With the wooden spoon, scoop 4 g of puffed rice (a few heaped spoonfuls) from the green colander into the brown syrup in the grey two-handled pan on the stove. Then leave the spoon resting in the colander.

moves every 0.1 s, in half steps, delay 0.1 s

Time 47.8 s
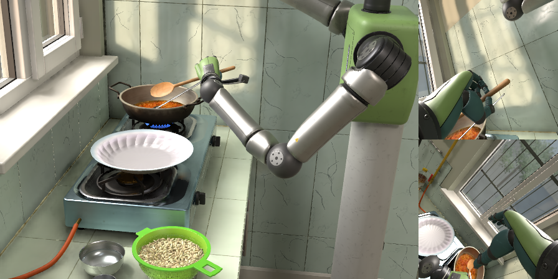C522 R507551661460592506410462478096t515488623i521606624m504606625r487607622l472604602e550557740 L508630709513552584526580446000t517465606i519445607m506455563r490457556l478459551e554655594

L510472438474496500500e466462428
L510474428473496498500e476464428
L508482424474494497500
L507492423477492497500
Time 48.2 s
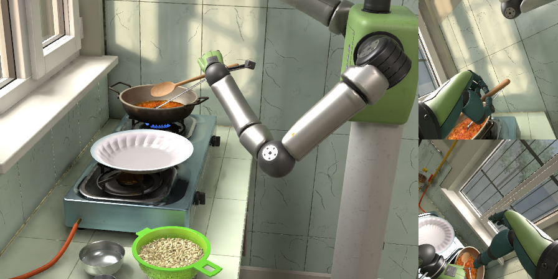C522 R507551661460592506410462478096t515488623i521606624m504606625r487607622l472604602e550557740 L510625694511568573528568432000t517465606i519445607m506455563r490457556l478459551e546646577

L507500423480490496500
L505502421481490495500
L505504421482492493500
L504504420484492492500
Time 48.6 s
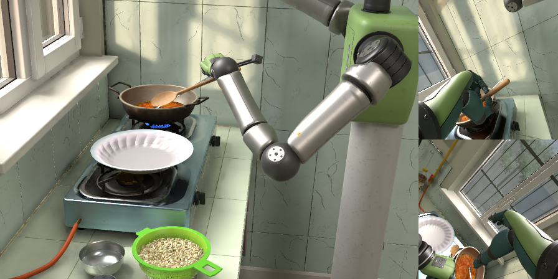C522 R507551661460592506410462478096t515488623i521606624m504606625r487607622l472604602e550557740 L511625676508578562536556425000t517465606i519445607m506455563r490457556l478459551e546641562

L502504422484490492500
L501506420484490492500
L501506418484490492500
L501506420484492492500
